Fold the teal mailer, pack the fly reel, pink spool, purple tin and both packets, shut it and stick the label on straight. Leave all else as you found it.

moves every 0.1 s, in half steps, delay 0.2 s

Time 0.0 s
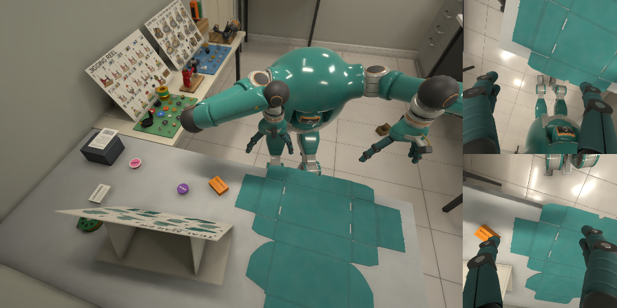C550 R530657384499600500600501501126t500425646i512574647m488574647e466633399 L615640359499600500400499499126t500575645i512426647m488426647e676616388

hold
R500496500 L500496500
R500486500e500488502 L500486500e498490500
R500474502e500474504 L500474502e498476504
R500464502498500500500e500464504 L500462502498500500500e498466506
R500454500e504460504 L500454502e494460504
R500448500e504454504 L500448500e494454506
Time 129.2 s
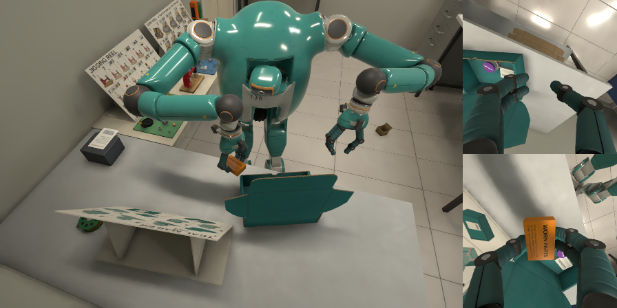C550 R501653367500600500563500578039t500472645i512528647m488528646e429608393 L588651378488597479599513502034t500526645i512475647m488475646e659614425

R623496475500462500500e617492460
R622530473499462498500
R615558476499466498500
R607578477499470498500
R595588475497472499500
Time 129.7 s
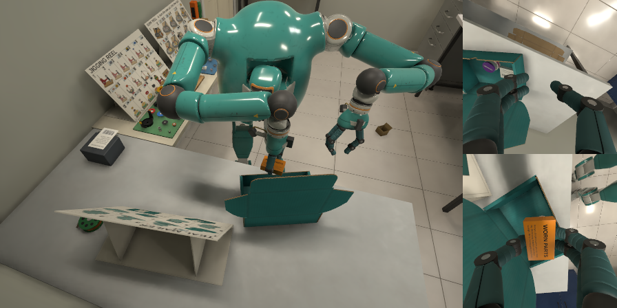C550 R533650361500600501534499594039t500472645i512528647m488528646e458600381 L588652378488597479599513502034t500526645i512475647m488475646e659614425

R569600474497480499500
R540608476497488499500
R516600479
R504582483
R500556487499500498500
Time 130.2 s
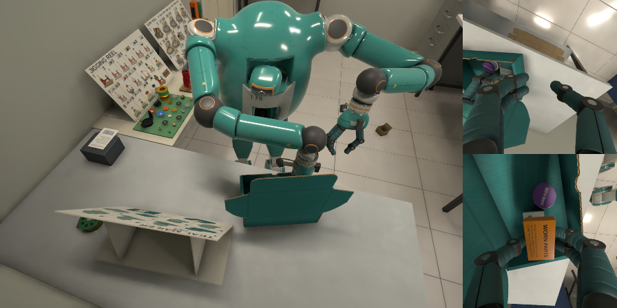C550 R552675355499600501515500599039t500472645i512528647m488528646e482611382 L588652378488597479599513502034t500526645i512475647m488475646e659614425

R498536494
R499516496
R500506500
hold
hold
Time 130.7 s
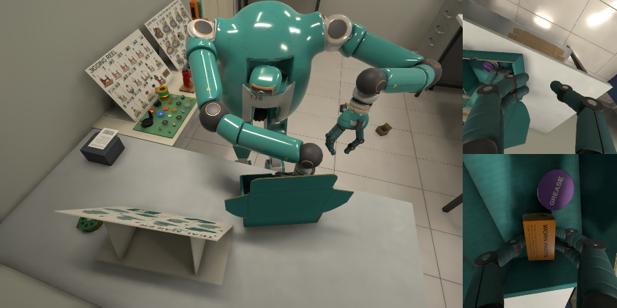C550 R552686352500600500515500599039t500472645i512528647m488528646e485618384 L588651378488597479599513502034t500526645i512475647m488475646e659614425

R499498498 L500498500
R499496498e496506495 L500496500
R499494498e490514485 L500496500e505506490
R500498500e486522473 L500498500e506512481
R499496498498500501500e484526468 Le506516476
Re485528467 Le505520473
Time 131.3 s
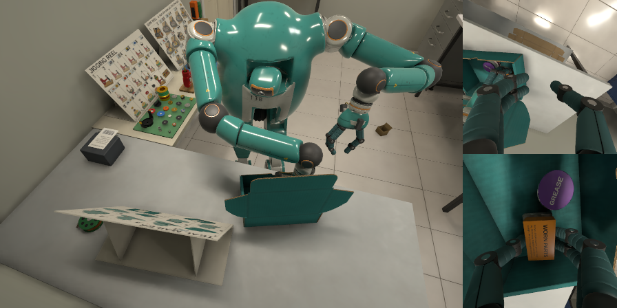C550 R552686352500600500515500599039t500472645i512528647m488528646e485619383 L588651378488597479599513502034t500526645i512475647m488475646e659614425

R500496500e488530468 L500496500e505520473
Re491530471 L500500500e503522473
R502498499e493526477 Le502520476
Re496522484 L500500500e500516483
R500502500 L500502500e500510489
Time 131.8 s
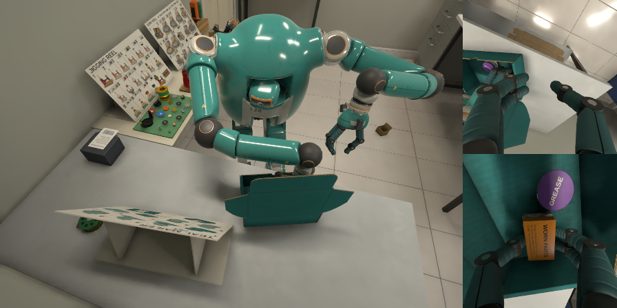C550 R552686352500600500515500599039t500472645i512528647m488528646e481628375 L588651378488597479599513502034t500526645i512475647m488475646e660620418

hold
R500502500
R500498500502500499500
hold
hold
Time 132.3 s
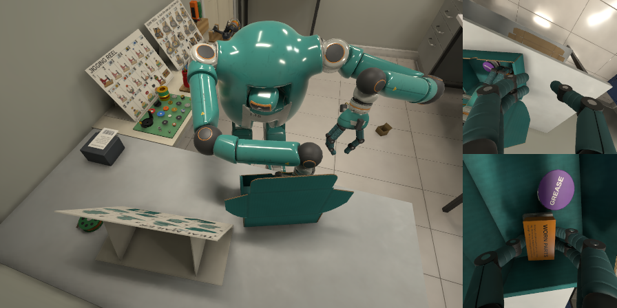C550 R552686352500600499515501599039t500472645i512528647m488528646e480631372 L588651378488597478599513502034t500526645i512475647m488475646e660622415

R500502500t500515496i500487497m500487497
Rt500506499i500495499m500495499
Rt500499500i500501500m500501500
R500500500t500498500i500502500m500502500
Rt500497500i500503500m500503500
Rt500497500i500504500m500504500
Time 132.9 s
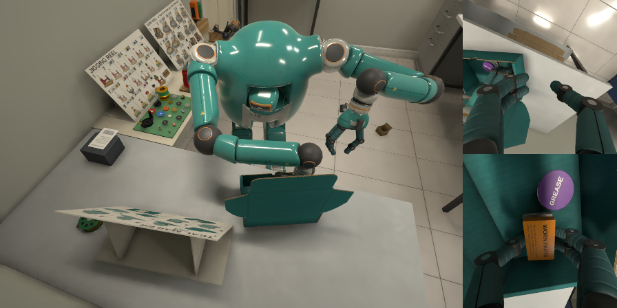C550 R552686352500600500515500599042t500470645i512530647m488529647e480631373 L588651378488597479599513502034t500526645i512475647m488475646e660622415

Rt500489500i500511500m500511500
Rt500481500i500518500m500518500
Rt500475500i500524500m500524500
Rt500480500i500521500m500522500
Rt500486500
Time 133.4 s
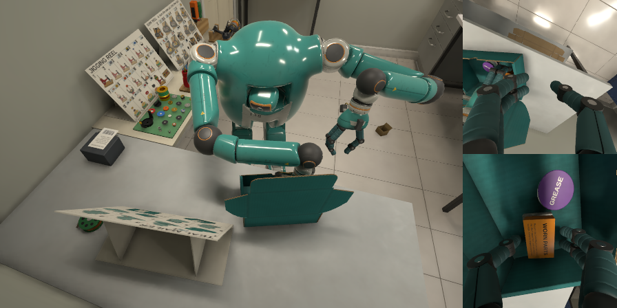C550 R552686352500600500515500599070t500456646i512543647m488543647e480631373 L588651378488597479599513502034t500526645i512475647m488475646e660622415

Rt500492500
hold
Rt500498500
hold
hold
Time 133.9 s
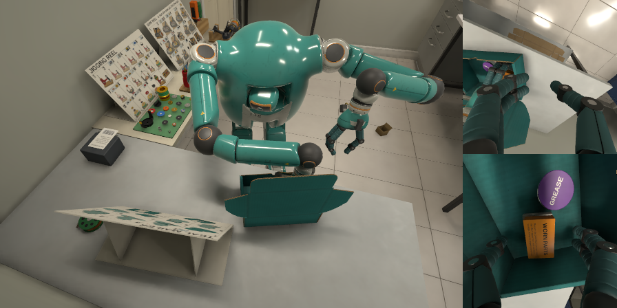C550 R552686352500600500515500599106t500438646i512560647m488561647e480631373 L588651378488597479599513502034t500526645i512475647m488475646e660622415

hold
Rt500501500
hold
R500498500
R501494502
R500470506
R497440514
R479412523498506501500
R456400530498514501500e452436486
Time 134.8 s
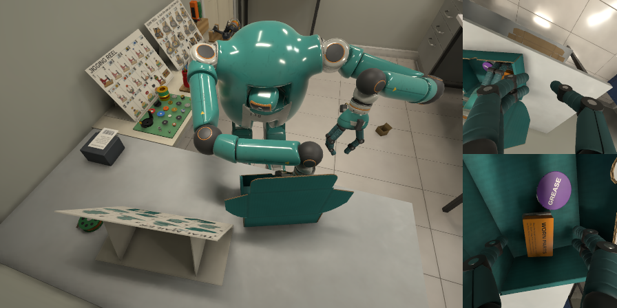C550 R552683353500600500515500599105t500438646i512560647m488561647e480630372 L588652378488597479599513502034t500526645i512475647m488475646e660622415

R419418528498526501500e412422488
R386448526500538500500e381440502
R368476524500544500500e368472518
R363486522499544498500
R362494520500544500500
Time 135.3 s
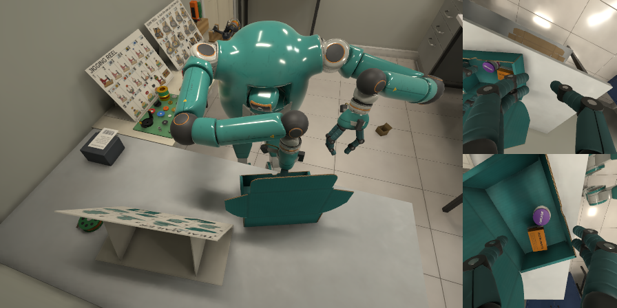C550 R536663359500600498533502594105t500438646i512560647m488561647e462615370 L588652378488597479599513502034t500526645i512475647m488475646e660622415

R360496519498546501500
R362496520498546501500
R364494519498546501500
R364494519498546501500
R362494520498546501500e397454612
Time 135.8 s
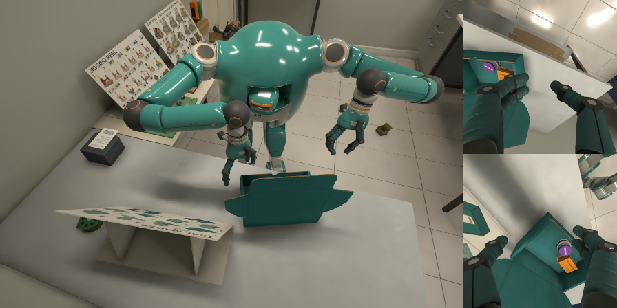C550 R499660365500600495568504573105t500438646i512560647m488561647e427612384 L588652378488597479599513502034t500526645i512475647m488475646e660622416

R363496517498546501500e409448622
R364498515498548501500e428446626
R364500515498548501500
R363502511498550501500
R364504508496552500500
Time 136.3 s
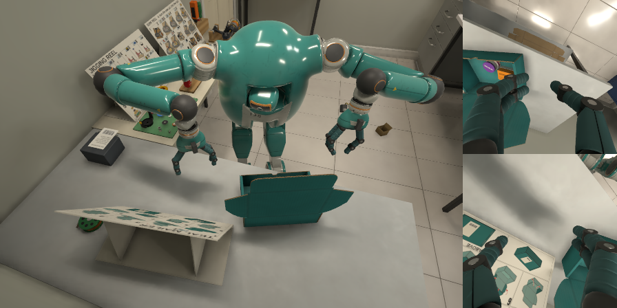C550 R463658369498600493593504537105t500438646i512560647m488561647e401600414 L588651378488597479599513502034t500526645i512475647m488475646e660622416

R364506508496554500500
R364508506496554500500
R365508506496554500500
R364508506496556501500
R365508504496554501500
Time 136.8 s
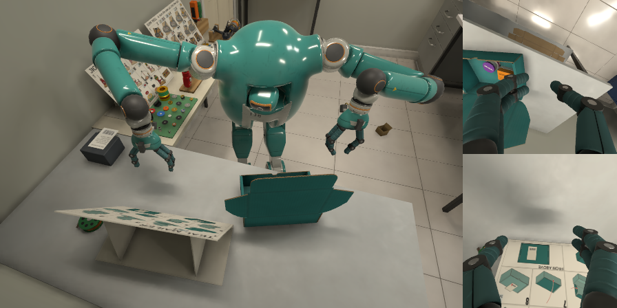C550 R426660372495600492599504489105t500438646i512560647m488561647e397581442 L588651378488597479599513502034t500526645i512475647m488475646e660622416

R366512491496554500500
R371514474496556500500
R382516446496556500500
R396518422496552500500
R418522402498546501500
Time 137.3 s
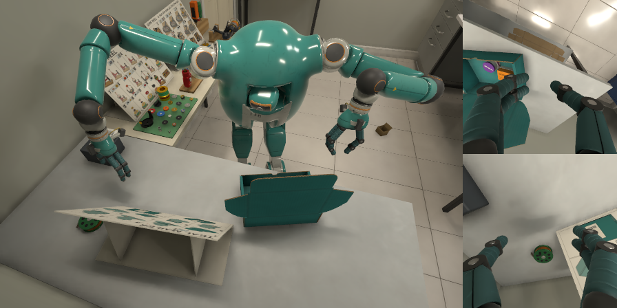C550 R389663370491599492580502441105t500438646i512560647m488561647e398578445 L588651378488597479599513502034t500526645i512475647m488475646e660622416

R436522394498540501500e503600390
R457518409498530501500
R471510430496522501500 L500500500
R485508461499514503500
hold
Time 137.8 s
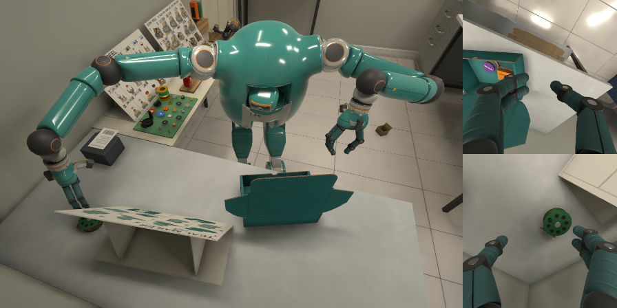C550 R368668347489599494551500414105t500438646i512560647m488561647e397601421 L588652378488597479599513502034t500526645i512475647m488475646e660622415

R500500496
hold
R501500497t500501500i500499500m500499500
R506510493498496501500t500505500i500496500m500496500
R511524489500494500500
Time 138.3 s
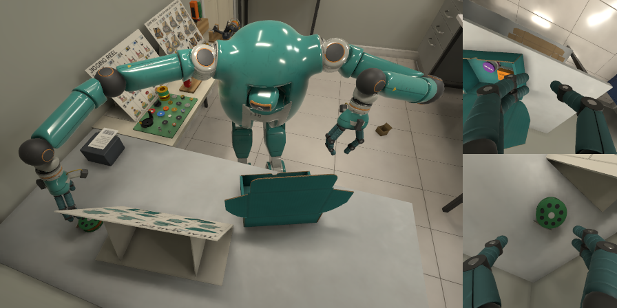C550 R366669342488599494545500411105t500438646i512560647m488561647e400605415 L588651378488597479599513502034t500526645i512475647m488475646e660622415

R515540488500492500500i500496500m500496500
R516552485500490500500t500502500i500496500m500496500
R516556485500492500500i500496500m500496500
R513558489500496500500t500502500i500496500m500496500
R510556492500498500500t500503500i500496500m500495500
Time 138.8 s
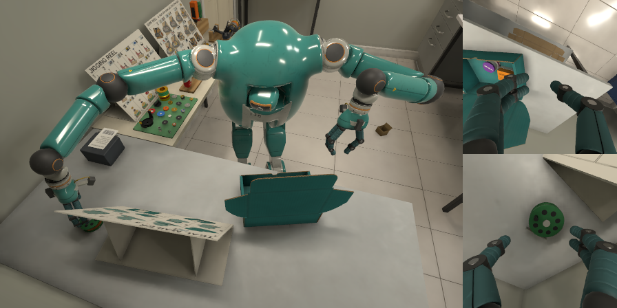C550 R369678339488599493551500414095t500443646i512555647m488556647e401609413 L588652378488597479599513502034t500526645i512475647m488475646e660622415

R509550495t500503500i500496500
R506538498t500503500i500496500m500495500
R504524499t500503500i500496500m500495500
R502512499t500503500i500496500m500495500
Rt500504500i500496500m500495500
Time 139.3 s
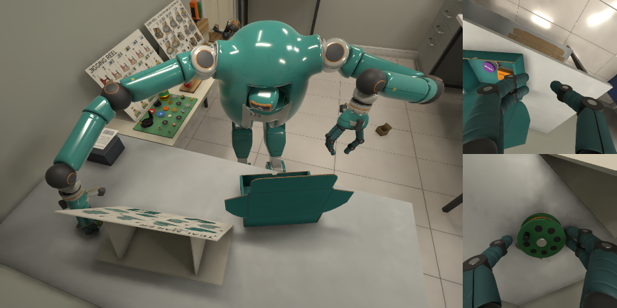C550 R371691337488599493552500415086t500447646i512549647m488550647e402616410 L588652378488597479599513502034t500526645i512475647m488475646e660622415

Rt500504500i500496500m500495500
Rt500504500i500495500m500495500
Rt500504500i500495500m500495500
Ri500495500m500495500
Rt500503500i500495500m500501500
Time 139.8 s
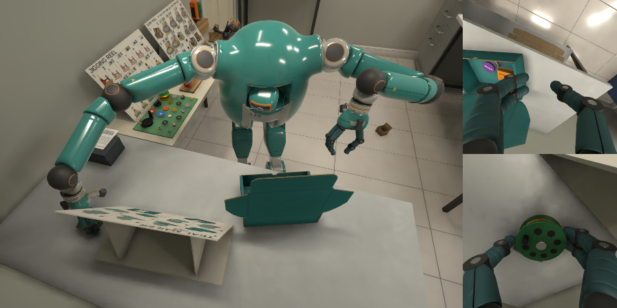C550 R371692337488599493552500415073t500452646i512543647m488542647e402616410 L588651378488597479599513502034t500526645i512475647m488475646e660622415

Rt500504500i500495500m500501500
Ri500495500m500502500
Rt500504500i500495500
Rt500500499i500495500
Rt500506499i500496499m500495499
Rt500514498i500490498m500489499
Rt500522497i500485497m500484498
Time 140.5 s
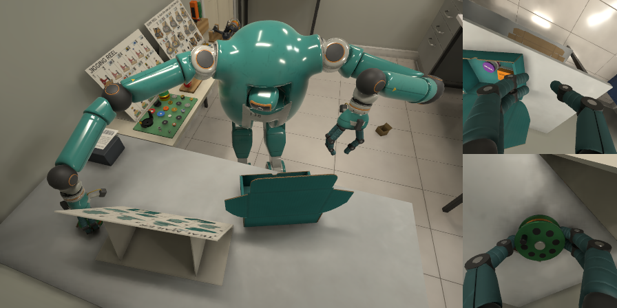C550 R371692337488599493552500415066t500456645i512536647m488542647e402616410 L588652378488597479599513502034t500526645i512475647m488475646e660622415

R500488500i500484497
R500470500t500521497i500481497m500484498
R500442500m500483498
R500416500i500481496
R500406500
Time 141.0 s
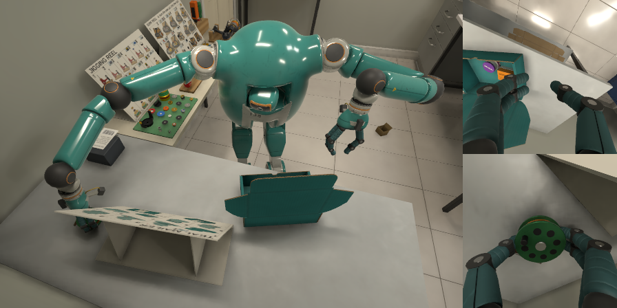C550 R371688337488599493552500415060t500461645i512536647m488539646e402615411 L588651378488597479599513502034t500526645i512475647m488475646e660622415

R500414500
R500444500
R500476500
hold
hold
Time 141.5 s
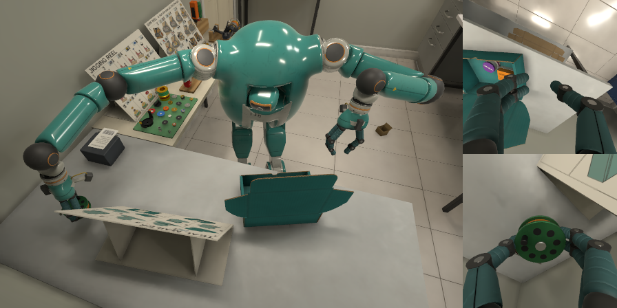C550 R371668337488599493552500415060t500460645i512536647m488539646e401607413 L588652378488597479599513502034t500526645i512475647m488475646e660622415

R501496532500498500500e484474538
R505490569500496500500
R507484604500494500500
R519482619500492500500
R550480611500490500500
